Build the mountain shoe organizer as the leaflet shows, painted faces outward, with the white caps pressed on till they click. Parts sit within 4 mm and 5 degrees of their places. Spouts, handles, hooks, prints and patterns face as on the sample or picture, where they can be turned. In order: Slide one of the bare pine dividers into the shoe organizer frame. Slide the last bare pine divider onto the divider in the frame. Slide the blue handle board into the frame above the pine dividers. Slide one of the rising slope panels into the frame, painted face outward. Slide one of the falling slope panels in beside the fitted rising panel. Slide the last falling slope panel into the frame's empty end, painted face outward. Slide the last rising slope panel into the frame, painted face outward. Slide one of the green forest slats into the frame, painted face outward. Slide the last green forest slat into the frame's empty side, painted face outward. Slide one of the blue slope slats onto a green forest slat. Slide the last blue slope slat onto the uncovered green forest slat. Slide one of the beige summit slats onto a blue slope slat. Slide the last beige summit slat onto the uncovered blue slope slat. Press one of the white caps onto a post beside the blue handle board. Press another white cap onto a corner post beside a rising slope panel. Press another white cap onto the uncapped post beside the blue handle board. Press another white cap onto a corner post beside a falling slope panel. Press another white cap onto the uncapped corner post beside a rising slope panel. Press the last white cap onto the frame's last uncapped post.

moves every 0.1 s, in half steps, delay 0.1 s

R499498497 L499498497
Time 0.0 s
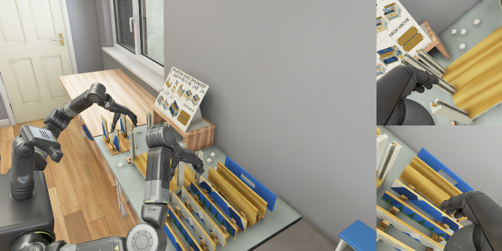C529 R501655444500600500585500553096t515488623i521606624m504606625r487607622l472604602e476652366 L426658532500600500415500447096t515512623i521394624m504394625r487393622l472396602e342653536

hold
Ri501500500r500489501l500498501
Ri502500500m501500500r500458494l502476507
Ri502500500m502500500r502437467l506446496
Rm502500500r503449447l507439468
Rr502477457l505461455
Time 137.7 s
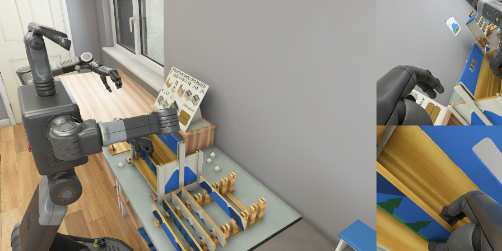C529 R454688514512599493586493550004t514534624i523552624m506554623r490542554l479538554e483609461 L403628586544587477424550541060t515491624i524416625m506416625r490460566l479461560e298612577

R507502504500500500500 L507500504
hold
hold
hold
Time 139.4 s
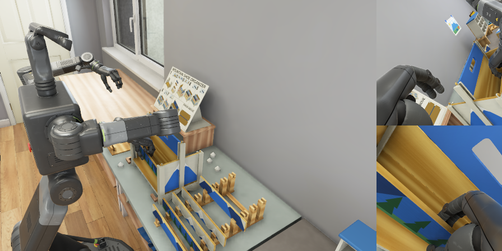C529 R454688514512599492586494550020t514526625i523562625m506562624r491541558l479538555e484610460 L404628587544587477424550541060t515491624i524416625m506416625r490460566l479461560e298612577

Rt501498500i500506500r499500507l500501503
Rm500502500r499500507
Rr499501507
Rr500501506
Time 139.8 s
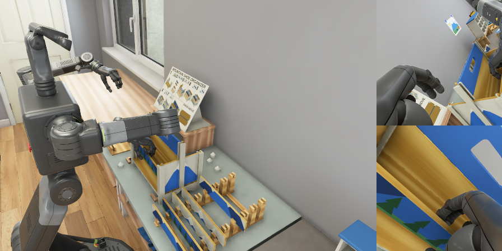C529 R454687514512599492586493550032t515523625i523570625m506570625r490540564l478539559e484610460 L404628587544587477424550541060t515491624i524416625m506416625r490460566l479461560e298612577

Rr500501506
R504504498502500501500
R504500498504500505500
R505498496507498509500
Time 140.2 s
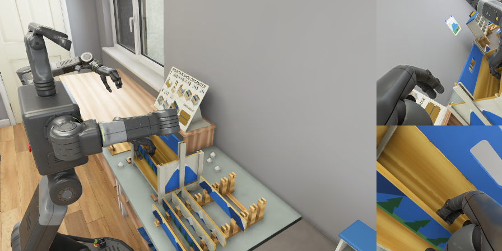C529 R453687514512599493586493550033t515523625i523570625m506570625r490540567l478539559e484610461 L403628586544587477424550541060t515491624i524416625m506416625r490460566l479461560e298612577

R505494496509498512500
R504490493511496513500r500501502
R503488495512498514500
R503486495512498512500r500500499
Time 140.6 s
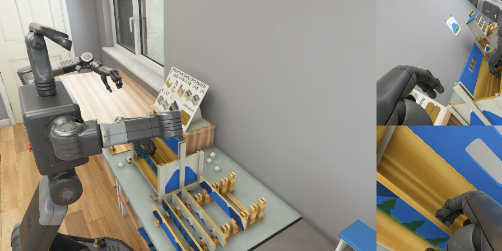C529 R454686514505600498586496551033t515523625i523570625m506570625r490541570l479539559e486609456 L404628587544587477424550541060t515491624i524416625m506416625r490460566l479461560e298612577

R500484496512498512500r500500498
R496484502510496511500
R490486513510498511500r500500498e501494494
R480488530507498509500l500500501
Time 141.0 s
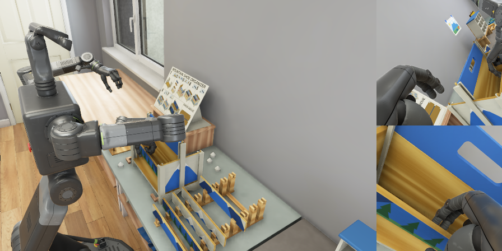C529 R453683514497600506585499553033t515523625i523570625m506570625r490541568l479539559e489609449 L404628587544587477424550541060t515491624i524416625m506416625r490460566l479461560e298612577

R471490545r500499498
R466494554
R464494557
R464492557e467500564
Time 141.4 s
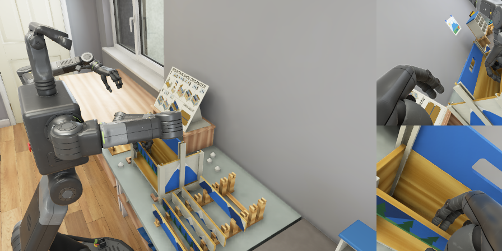C529 R447682523494600508585501553033t515523625i523570625m506570625r490540566l478539560e486609455 L404628587544587477424550541060t515491624i524416625m506416625r490460566l479461560e298612577

R463492555
R470492547
R477494535
R489496519
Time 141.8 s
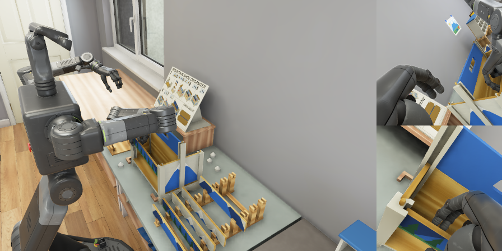C529 R441680534494600508585501553033t515523625i523570625m506570625r490540566l478539560e480610466 L404628587544587477424550541060t515491624i524416625m506416625r490460566l479461560e298612577

R496498507
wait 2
R499498497
Rt500505500i500497500m500497500
Rt500506500i500495500m500495500
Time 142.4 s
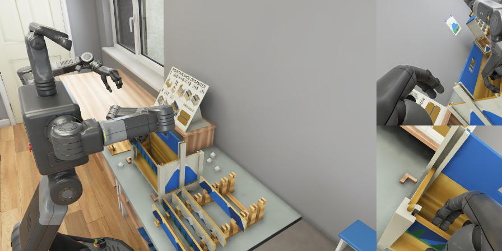C529 R439680536494600508585501553033t515523625i523570625m506570625r490540566l478539560e479610468 L404628587544587477424550541060t515491624i524416625m506416625r490460566l479461560e298612577

Rt500506500m500495500
Rt500505500i500495500m500495500
Rt500505500i500495500m500495500
Rt500505500i500495500m500495500
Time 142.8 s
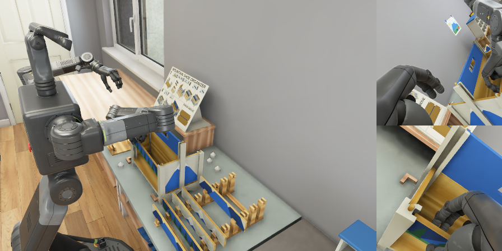C529 R439680536494600508585501553021t515529625i523565625m506565625r490540566l478539560e479610468 L404628587544587477424550541060t515491624i524416625m506416625r490460566l479461560e298612577

Rt500505500i500495500m500495500
Rt500505500i500495500m500495500
Rt500506498i500497499m500497499l501500499
Rt501517493i499492497m499492496r500501498l501500498
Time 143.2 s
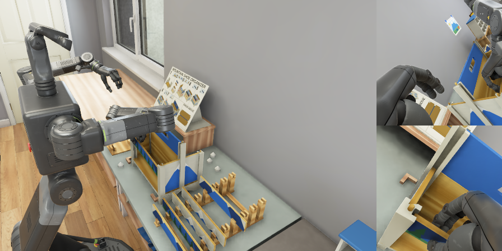C529 R439680536495600508585501553009t515535625i523559626m506559626r490540566l478539560e479610468 L404628587544587477424550541060t515491624i524416625m506416625r490460566l479461560e298612577

Rt502518492i499492496m499492495r500500497l501500497
Rt502520492i498490496m499490495r500500497
Rt503527487i497486494m499486493r500500497l501500497
Rt504532483i497483492m499484491r500500497
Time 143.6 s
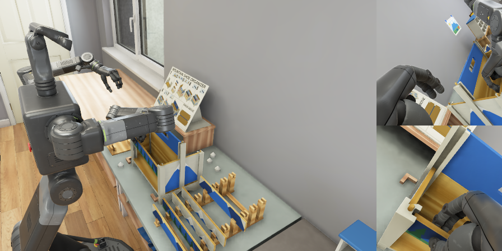C529 R439680536494600508585501553004t515539623i524558625m506558625r490540563l479539557e479611468 L404628587544587477424550541060t515491624i524416625m506416625r490460566l479461560e298612577

Rr500500497l501500498
Rm501483491r500500497l501499499
Rl501498501
Ri496483493
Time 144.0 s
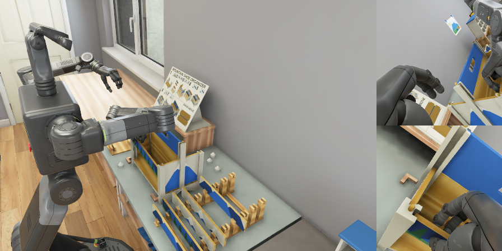C529 R439680536494600508585501553003t515539623i524557624m501557624r490540560l480539555e479611468 L404628587544587477424550541060t515491624i524416625m506416625r490460566l479461560e298612577

hold
hold
hold
Rm505483491
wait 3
R502504497498502499500
R501512498
R499522497
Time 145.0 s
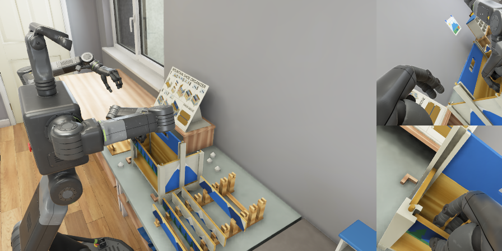C529 R439681536495600508584500554003t515539623i523557625m500557624r490540559l480537556e479611468 L404628587544587477424550541060t515491624i524416625m506416625r490460566l479461560e298612577

R499526497498500499500
R501528498497500498500
R501526498e490526508
R498526499497502498500e492534505
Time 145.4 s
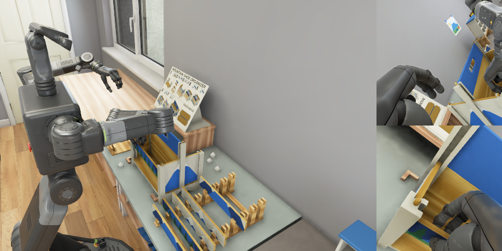C529 R439685536496600506584500554003t515539623i523557625m500557624r490540559l480537556e478614470 L404628587544587477424550541060t515491624i524416625m506416625r490460566l479461560e298612577

R498528499e491540504
R498528499499500497500e492538502
R500526500499500497500e493536500
R498526499497500498500e490538501
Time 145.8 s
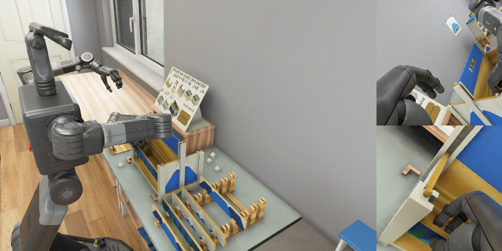C529 R439691536497600505585500553003t514539623i523557625m500557624r490540559l480537556e477620470 L404628587544587477424550541060t515491624i524416625m506416625r490460566l479461560e298612577

R498526499e490536501
R500526500497502498500e490534501
R500528500e488536500
R498526499498500499500e488532500
